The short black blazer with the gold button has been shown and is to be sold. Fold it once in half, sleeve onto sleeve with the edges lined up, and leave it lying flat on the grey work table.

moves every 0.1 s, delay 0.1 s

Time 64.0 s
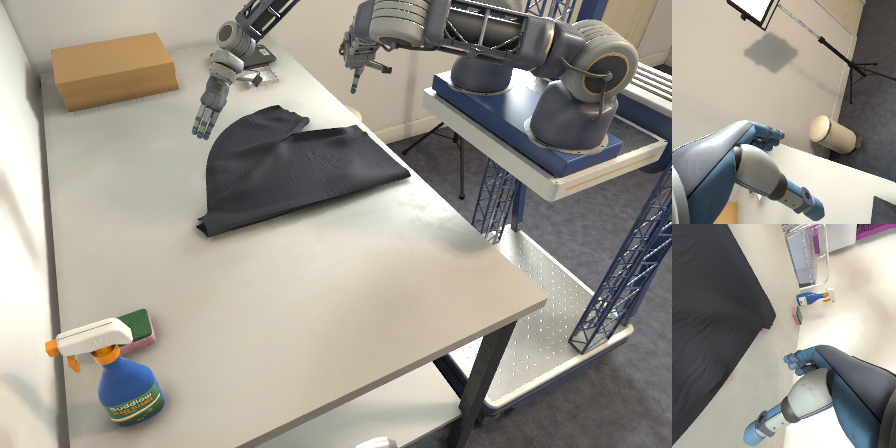C542 R420652511455589497498496400080t513489603i518590604m504590605r489590602e505564547 L513649570486595527492527404081t513510603i518411604m503411605r490410602e529570464

hold
hold
hold
hold
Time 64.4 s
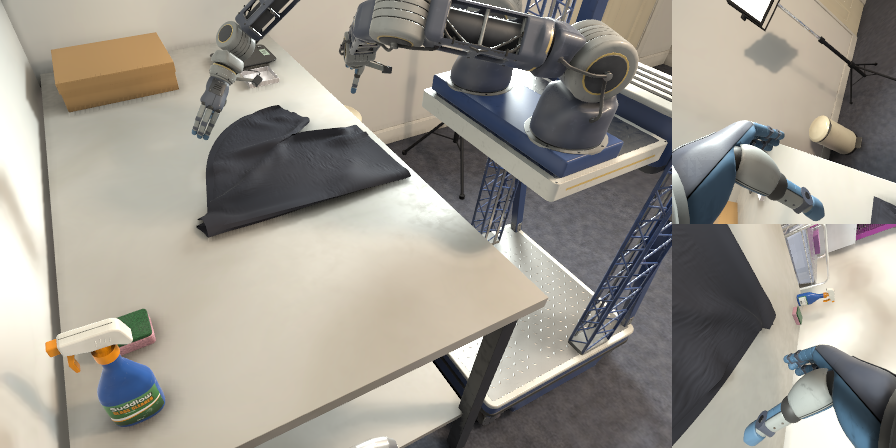C542 R420652511455589497498496400080t513489603i518590604m504590605r489590602e505565547 L513649570486595528492527404081t513510603i518411604m503411605r490410602e529570464

hold
hold
hold
hold
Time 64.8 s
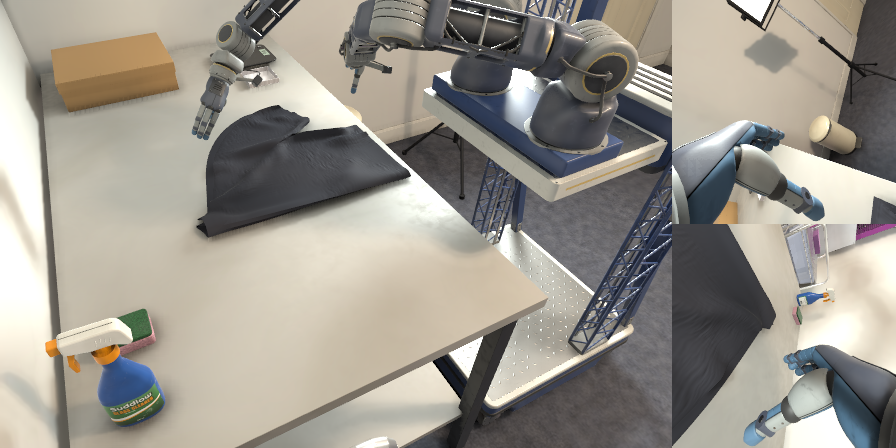C542 R420652511455589497498496400080t513489603i518590604m504590605r489590602e505565547 L513649570486595528492527404081t513510603i518411604m503411605r490410602e529570464

hold
hold
hold
hold
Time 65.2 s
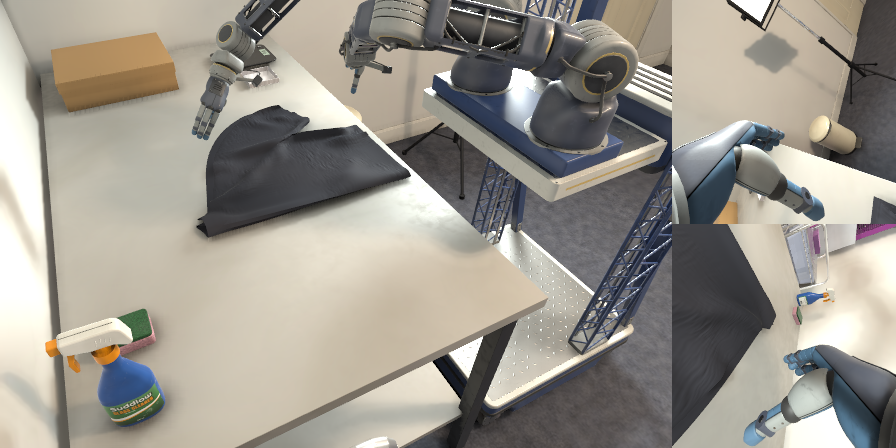C542 R420652511455589497498496400080t513489603i518590604m504590605r489590602e505565547 L513649570486595528492527404081t513510603i518411604m503411605r490410602e529570464

done
